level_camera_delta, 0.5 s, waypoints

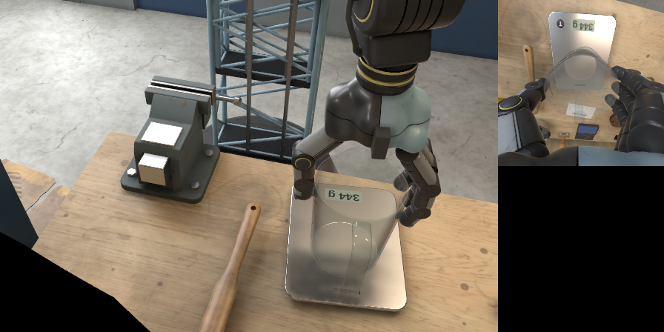R 151 486 426, 2 100 -1, 99 -2 -11, 116, tips 0 -70 176, 30 60 178, 0 69 178, -30 62 178. Camera 633, 1 72 69, 100 -2 0

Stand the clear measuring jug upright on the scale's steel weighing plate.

R503498513500500500523t500489501i500518500m500513500r500517500
